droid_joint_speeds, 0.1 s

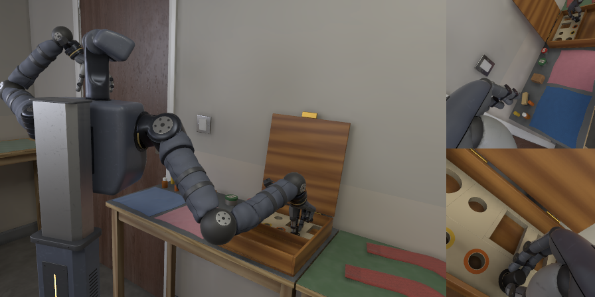R joints -41 37 62 104 62 -68 -12, 257 -643 48, 0 0 -100, 93 -38 0, 12, tips 16 31 125, 25 59 126, 6 59 125, -10 43 56, -22 42 50. L joints 111 60 -46 119 -52 95 -162, 300 181 483, -1 -4 -100, -47 88 -3, 96, tips 15 12 123, 21 -106 124, 4 -106 125, -13 -107 122, -28 -104 102. Torso joints 698. Base. Camera -856 -607 564, 95 21 -22, 23 -97 6

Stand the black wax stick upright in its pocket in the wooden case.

[0.00, 0.00, 0.00, 0.00, 0.00, 0.00, 0.00, 0.86, 0.010, -0.012, 0.000, 0.000, 0.031, 0.001, 0.000, 0.031, 0.000, 0.000, 0.000, 0.000, 0.000, 0.000, 0.000, 0.00, 0.00, 0.00, 0.00, 0.00, 0.00, 0.00, 0.00, 0.000, 0.000, 0.000, 0.000, 0.000, 0.000, 0.000, 0.000, 0.000, 0.000, 0.000, 0.000, 0.000, 0.000, 0.000, 0.000, 0.000, 0.000, 0.00]
